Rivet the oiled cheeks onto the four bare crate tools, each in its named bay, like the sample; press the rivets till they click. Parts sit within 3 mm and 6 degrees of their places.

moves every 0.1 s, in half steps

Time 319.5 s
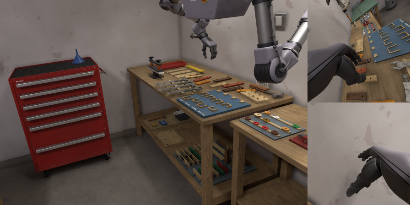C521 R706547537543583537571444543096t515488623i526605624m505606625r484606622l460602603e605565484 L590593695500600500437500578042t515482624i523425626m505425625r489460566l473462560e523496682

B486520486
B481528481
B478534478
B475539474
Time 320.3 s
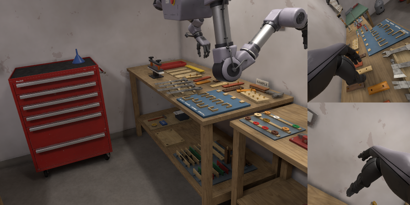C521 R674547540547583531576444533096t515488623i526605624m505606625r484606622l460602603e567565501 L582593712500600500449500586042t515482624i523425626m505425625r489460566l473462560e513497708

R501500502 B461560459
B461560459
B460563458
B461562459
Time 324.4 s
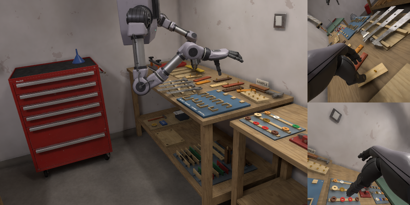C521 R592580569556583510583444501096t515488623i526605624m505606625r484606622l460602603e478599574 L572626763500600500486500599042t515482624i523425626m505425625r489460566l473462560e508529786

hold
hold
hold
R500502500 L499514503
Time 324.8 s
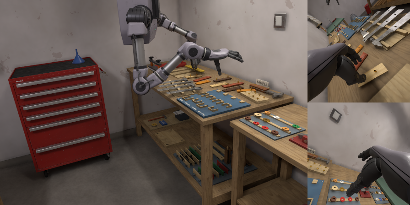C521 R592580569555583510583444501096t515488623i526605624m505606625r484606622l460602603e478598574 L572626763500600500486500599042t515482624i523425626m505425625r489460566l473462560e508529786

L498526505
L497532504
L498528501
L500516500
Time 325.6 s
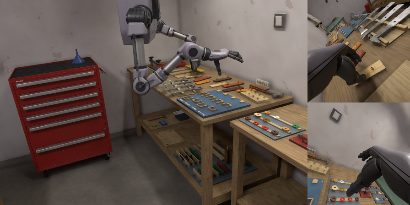C521 R591580569555583510583444501096t515488623i526605624m505606625r484606622l460602603e478598574 L572633764500600500485500599042t515482624i523425626m505425625r489460566l473462560e503542783

hold
hold
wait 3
L502522504
L501542506
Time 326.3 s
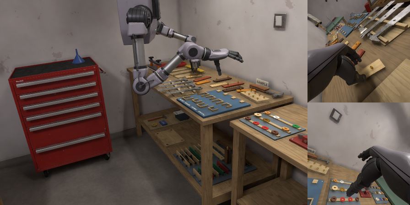C521 R592580569555583510583444501096t515488623i526605624m505606625r484606622l460602603e478598574 L572635764500600500485500599042t515482624i523425626m505425625r489460566l473462560e503544782

L500554500
L500552500502502499500
L501540502
L500528500
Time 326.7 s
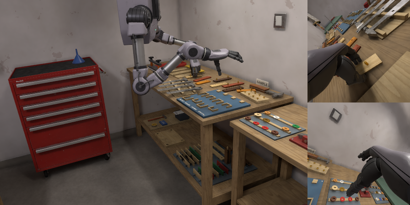C521 R591580568555583510583444501096t515488623i526605624m505606625r484606622l460602603e478598574 L572645764500600500486500599042t515482624i523425626m505425625r489460566l473462560e502558776

L500514500
hold
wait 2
Lt500497500i500503500m500503500
Lt500493500i499507500m500507500
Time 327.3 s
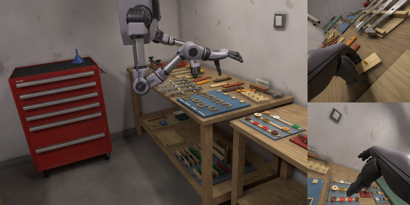C521 R591580569555583510583444501096t515488623i526605624m505606625r484606622l460602603e478598574 L572646764500600500486500599040t515481624i523425625m505426625r489460566l473462560e502560775

Lt500490500i499510500m500510500
Lt500499500i500502500m500500501
Lt500496499i500501499m500501499r500500499l500500499
Lt500491498i500502499m500503498r500500497l500500497
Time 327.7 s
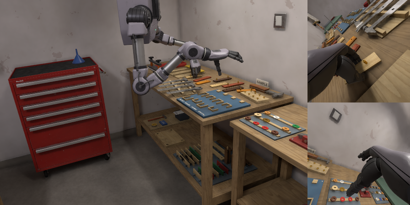C521 R592580569555583510583444501096t515488623i526605624m505606625r484606622l460602603e478598574 L572646764500600500486500599034t515477624i523428625m505429625r489460566l473462559e502560775

L498496501i500504499
L500482500i500505499m500505498r500500497
L501456502i500505499m500506498r500500497l500500498
L502430504t501492499r500500497l500500498
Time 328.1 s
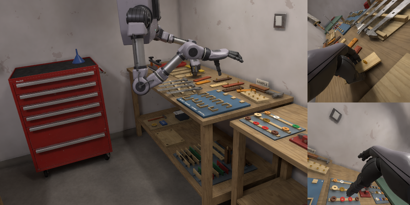C521 R591580568555583510583444501096t515488623i526605624m505606625r484606622l460602603e478598574 L572640764501600500486500599032t515476624i523429625m505430625r489460562l473462556e502555777

L499420503m500505499r500500497l500500498
L500432500r500499497l500500498
L501454497
L501478497t501491498r500499497l500499498
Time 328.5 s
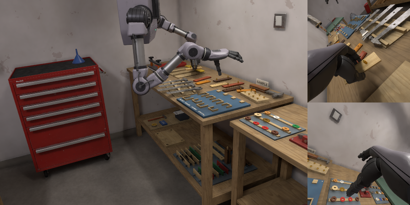C521 R592580569555583510583444501096t515488623i526605624m505606625r484606622l460602603e478598574 L572627765501600501486499599032t515477624i523429625m505430625r488459558l473462554e506532785

hold
hold
Lr500499499l500499499
L500500500 B500496496
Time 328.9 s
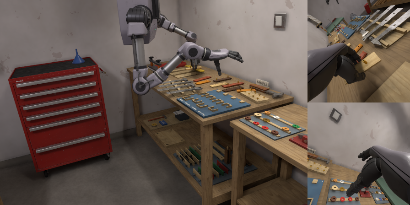C521 R591580569555583510583444501096t515488623i526605624m505606625r484606622l460602603e478598574 L572627764501600500486500599032t515476624i523429625m505430625r488458556l473461552e507531786

B499487484
Lr500499500l500499499 B497474466
B494461449
B492453439
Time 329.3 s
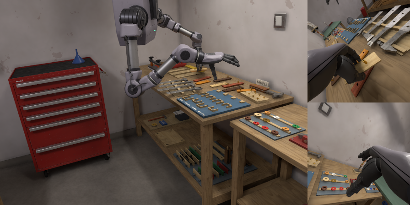C521 R579580545556583504583444492096t515488623i526605624m505606625r484606622l460602603e469598565 L581627742501600500497500600032t515476624i523429625m505430625r488457556l472460551e516531774

B491448432
B492448433
B493452438
B494461450
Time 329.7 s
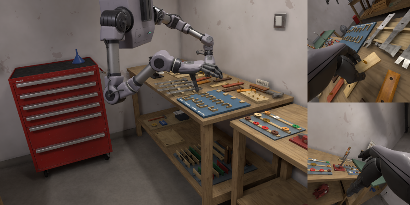C521 R550580507556583493580444477096t515488623i526605624m505606625r484606622l460602603e446598547 L589628700500600500516500599032t515476624i523429625m505430625r488457556l472460551e532531743

B496473465
B498486481
hold
hold
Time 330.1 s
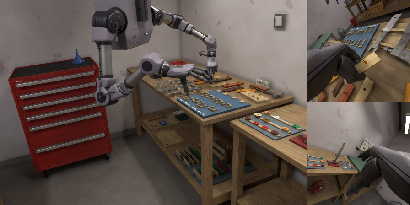C521 R542580499556583491578444473096t515488623i526605624m505606625r484606622l460602603e437598543 L590627690501600500521500598032t515476624i523429625m505430625r488457556l472460551e537531732

hold
hold
hold
hold
hold
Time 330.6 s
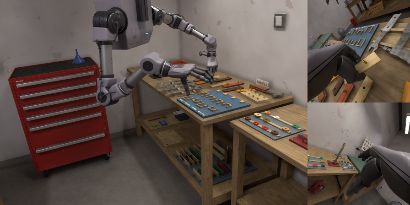C521 R542580500556583491578444473096t515488623i526605624m505606625r484606622l460602603e437598543 L590627690501600500520500598032t515476624i523429625m505430625r488457556l472460551e537531732

L493500475500494500500
L482500447500488500500
L473500420500482500500
L469500406500478500500
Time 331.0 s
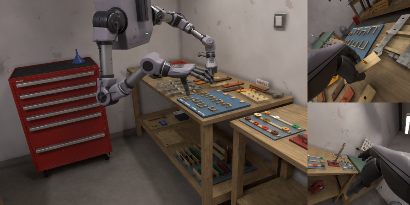C521 R542580499556583491578444473096t515488623i526605624m505606625r484606622l460602603e437598543 L587627681500600500513499599032t515476624i523429625m505430625r488457556l472460551e537528733

L464502395500474500500
L463502392498474501500
L464500389497472499500
L467500392499472498500
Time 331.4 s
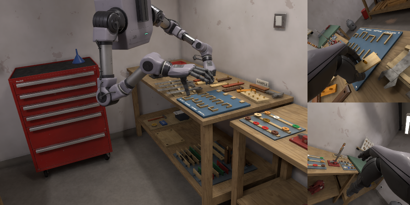C521 R542580500556583491578444473096t515488623i526605624m505606625r484606622l460602603e437598543 L579628659500600500494500600032t515476624i523429625m505430625r488457556l472460551e526546732

L468500394499472498500
L468500394499472498500
L467504396499474498500
L469506400500474500500
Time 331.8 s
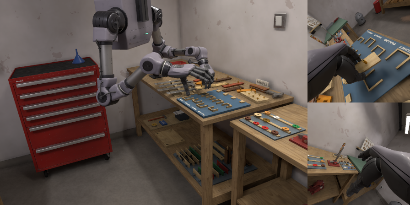C521 R542580500555583490578444473096t515488623i526605624m505606625r484606622l460602603e437598543 L573628637501600500475500597032t515476624i523429625m505430625r488457556l472460551e504582709

L473512420500478500500
L483516444500484500500
L490514474t500491498i500503500
hold
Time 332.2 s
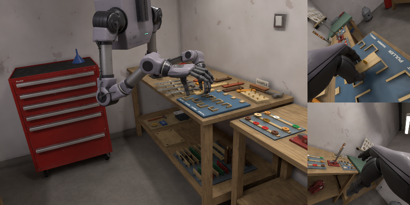C521 R542580499556583490578444473096t515488623i526605624m505606625r484606622l460602603e437598543 L568630624500600500463500593032t515476624i523429625m505430625r488457556l472460551e491596682

hold
hold
hold
hold
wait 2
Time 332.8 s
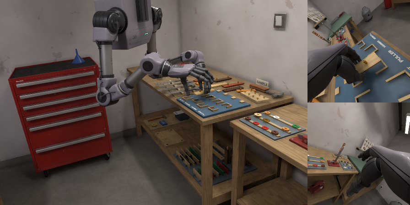C521 R542580499556583491578444473096t515488623i526605624m505606625r484606622l460602603e437598543 L568630624500600500464500593032t515476624i523429626m505430625r488457556l472460551e490596682

L500516500503500496500
L501532502504502494500
L500540500504502494500
L501534502502502495500
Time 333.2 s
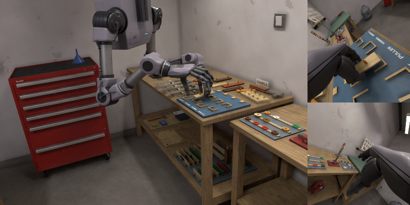C521 R542580499556583491578444473096t515488623i526605624m505606625r484606622l460602603e437598543 L569636624503600502464500593032t515476624i523429626m505430625r488457556l472460551e488597680

L501528502
L500522500
L496516497
L494508496
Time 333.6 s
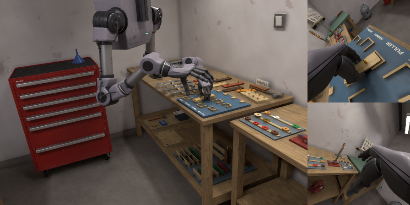C521 R542580499556583491578444473096t515488623i526605624m505606625r484606622l460602603e437598543 L568641624505600502465500594032t515476624i523429626m505430625r488457556l472460551e486597678

L495506498499500503500
L498504501498500505500
L501506502497500508500
L503506501497500508500
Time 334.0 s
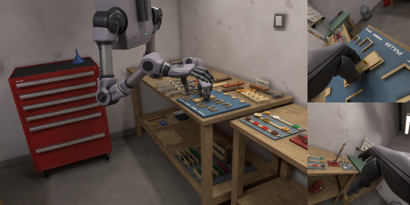C521 R542580499556583491578444473096t515488623i526605624m505606625r484606622l460602603e437598543 L568642624501600501465500594032t515476624i523429626m505429625r488457556l472460551e487597679

hold
hold
hold
Lt500495499i500502500m500503499
Lt500499500i500500501m500501500
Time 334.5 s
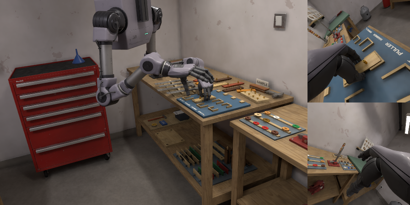C521 R542580499556583491578444473096t515488623i526605624m505606625r484606622l460602603e437598543 L568642624500600500465500594032t515477624i523429626m505429625r488457556l472460551e489596680

Lt500501500i500499500m500499500
hold
Lt500501500i500498500m500498500
Li500497500
Lt500503500i500495500m500496500
Lt500503500i501494500m500497500
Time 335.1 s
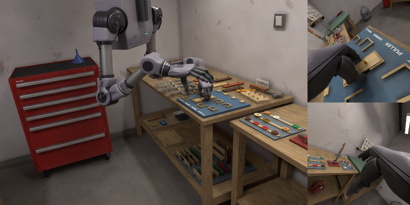C521 R542580499556583491578444473096t515488623i526605624m505606625r484606622l460602603e437598543 L568642624500600500465500594038t515479624i523426625m505426625r488457556l472460551e489596680

Lt500504500m500497500
Li500497500
L500488500
L500462500
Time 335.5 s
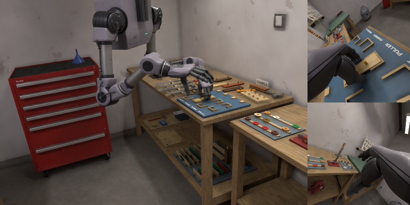C521 R542580499556583491578444473096t515488623i526605624m505606625r484606622l460602603e437598543 L568640624499600500465500594044t514482624i523422625m505424625r488457556l472460551e489596680

L513444514t500499500i500501500r500501503l500501503
L537438538i500502500r500502506l500501504
L559450561r500503507l500501504
L570472573500502500500r500502506l500501505
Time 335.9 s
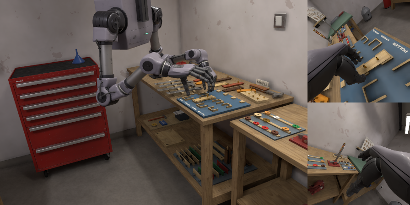C521 R542580500556583491578444473096t515488623i526605624m505606625r484606622l460602603e437598543 L577629633500600500465500594042t515481624i523424625m505424625r489460562l473461555e500591696

L573490576r500501504
L574496578l500501503
L577498579l500501502
L578500583r500500501
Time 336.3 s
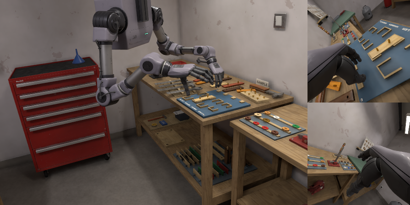C521 R542580500556583491578444473096t515488623i526605624m505606625r484606622l460602603e437598543 L592629649499600500466500594042t515481624i523424625m505424625r489460565l473462559e517574716

L579500580500502500500
L578500581
L576500577
L574500578
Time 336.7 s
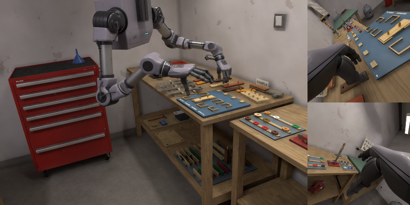C521 R542580500556583491578444473096t515488623i526605624m505606625r484606622l460602603e437598543 L609629666499600500467500594042t515481624i523424625m505424625r489460566l473463560e529564720

L577500579501502497500
L577500579
L577504579
L576508577
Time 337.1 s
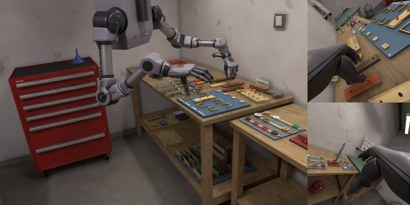C521 R542580499556583491578444473096t515488623i526605624m505606625r484606622l460602603e437598543 L625629683500600499468501595042t515481624i523424625m505424625r489460566l473463560e539563714

L564514565
L544524546
L523524525
L507516510
